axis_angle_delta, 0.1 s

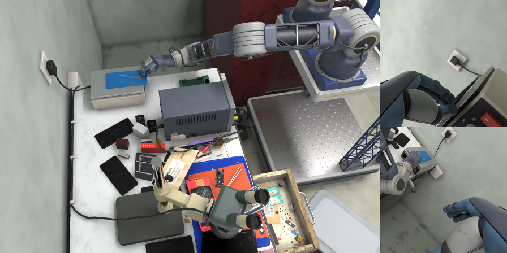R 585 -215 1025, 0 0 -100, 100 0 0, 81, tips 13 -10 103, 18 89 104, 3 90 105, -11 90 102. L 902 -11 843, 80 27 -54, -51 -17 -84, 0, tips 12 -33 104, 19 -45 104, 4 -46 105, -9 -36 47. Camera 885 840 1759, -10 -53 -84, -98 18 0

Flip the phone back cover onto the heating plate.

right position: 0.0 0.0 0.0
left position: 0.0 0.1 -0.2; rotation: -0.46 0.89 -0.03 0.5; thumb: 0.0 -0.8 -0.2; index: 0.0 0.1 0.0; middle: 0.0 0.4 -0.1; ring: 0.0 0.0 0.0
